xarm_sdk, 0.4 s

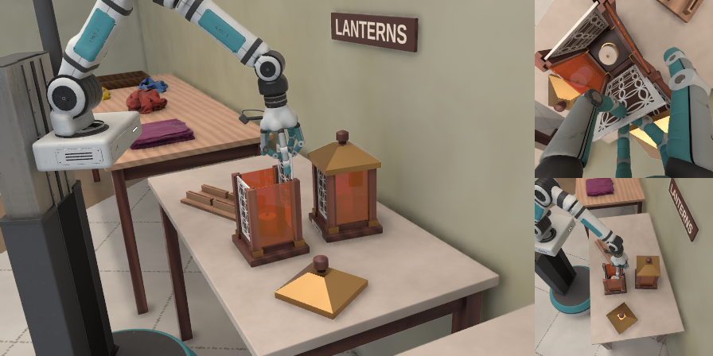R 622 -40 260, 9 3 -100, 92 38 9, 2, tips 0 -7 132, 89 -29 145, 6 8 134, -6 8 133, -89 -29 145. Base. Camera 663 -1412 730, -6 93 -36, 100 4 -7
arm.set_servo_cartesian([621.5, -40.0, 259.5, 174.6, 0.2, 112.5])
arm.set_gripper_position(9)
arm.move_thumb(0.0, -7.3, 132.0)
arm.move_index(89.2, -29.1, 144.9)
arm.move_middle(5.8, 7.5, 133.6)
arm.move_ring(-6.1, 7.6, 133.1)
arm.move_little(-88.6, -29.0, 145.2)
base.move(0.0, 0.0, 0.0)

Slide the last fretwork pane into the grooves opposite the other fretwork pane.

arm.set_servo_cartesian([622.1, -39.7, 208.6, 174.5, 0.3, 112.5])
arm.set_gripper_position(0)
arm.move_thumb(0.0, 4.7, 123.0)
arm.move_index(88.9, -28.9, 145.1)
arm.move_middle(-2.2, -5.4, 120.6)
arm.move_ring(2.9, -6.4, 119.1)
arm.move_little(-88.7, -29.1, 145.1)
